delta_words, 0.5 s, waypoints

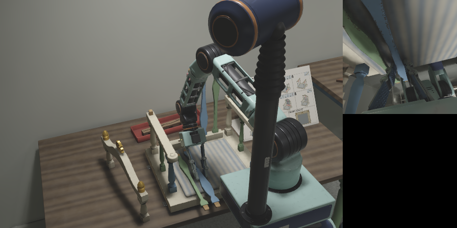R 66 1124 1222, 18 82 -55, 95 1 32, 25. Base. Camera 1169, -3 56 83, 100 5 0

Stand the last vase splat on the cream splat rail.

R left 34 up 115 away 112 tipaway 28 ccw 2 tipleft 17 close 25
